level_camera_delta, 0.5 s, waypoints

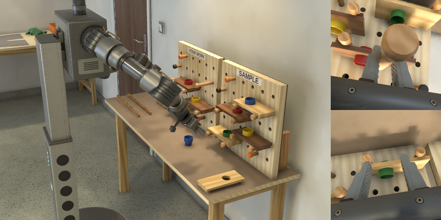R 161 916 1938, 52 78 35, -56 1 83, 45. L -11 790 2371, 64 70 32, -44 0 90, 18. Base. Camera 1076, 0 38 93, 100 1 0

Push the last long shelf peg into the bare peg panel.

R549556364498511503500 L614467461500500500482 B500500500
